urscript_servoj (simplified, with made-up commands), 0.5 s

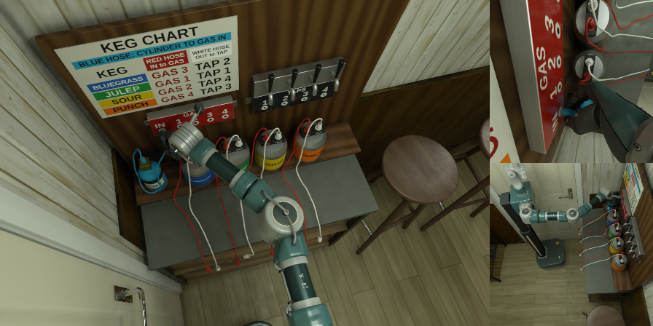R joints 84 13 -77 44 -106 62 -17, 819 -21 1120, 72 58 -37, -14 -41 -90, 9, tips 13 34 124, 23 58 125, 6 57 125, -10 43 56, -22 42 51. Torso joints 793. Base. Camera 227 -66 2057, 39 -16 -91, -37 -93 0
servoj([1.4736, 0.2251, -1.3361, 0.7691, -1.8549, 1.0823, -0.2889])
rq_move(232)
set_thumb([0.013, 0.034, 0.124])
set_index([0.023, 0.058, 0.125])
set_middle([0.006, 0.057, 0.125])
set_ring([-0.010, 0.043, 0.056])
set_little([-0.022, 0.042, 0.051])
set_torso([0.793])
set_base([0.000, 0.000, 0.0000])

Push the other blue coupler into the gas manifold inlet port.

servoj([1.4751, 0.2247, -1.3350, 0.7669, -1.8555, 1.0796, -0.2896])
rq_move(213)
set_thumb([0.014, 0.029, 0.124])
set_index([0.023, 0.062, 0.126])
set_middle([0.006, 0.061, 0.126])
set_ring([-0.010, 0.044, 0.055])
set_little([-0.021, 0.041, 0.051])
set_base([0.000, 0.000, -0.0001])
